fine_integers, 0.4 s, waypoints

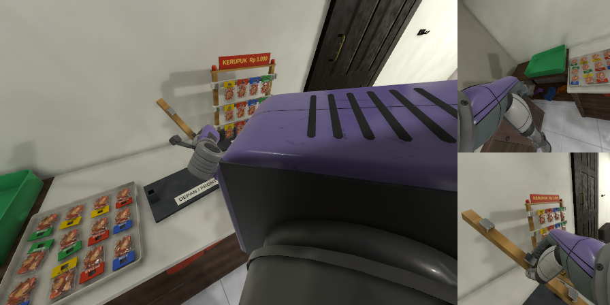R 429 -451 948, 71 -30 -64, -12 -94 31, 15, tips 16 32 124, 22 62 125, 5 61 125, -12 58 122. L 356 343 1140, 0 0 -100, -100 0 0, 96, tips 15 12 123, 21 -106 124, 4 -106 125, -13 -107 122. Base. Head -66 40. Camera 135 -78 1274, 31 -70 -64, -91 -41 0
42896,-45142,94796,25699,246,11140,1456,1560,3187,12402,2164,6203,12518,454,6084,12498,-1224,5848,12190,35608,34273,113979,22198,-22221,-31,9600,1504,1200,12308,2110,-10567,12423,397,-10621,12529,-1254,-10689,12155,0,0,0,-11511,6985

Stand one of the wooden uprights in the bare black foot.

49412,-35287,99190,22214,-2444,15583,6,1533,5885,11305,2048,4567,11901,402,5457,12211,-1206,5336,11976,35609,34256,113994,22193,-22220,-9,9600,1504,1200,12308,2110,-10567,12423,397,-10622,12529,-1254,-10689,12155,-7,-17,-2,-11483,6982
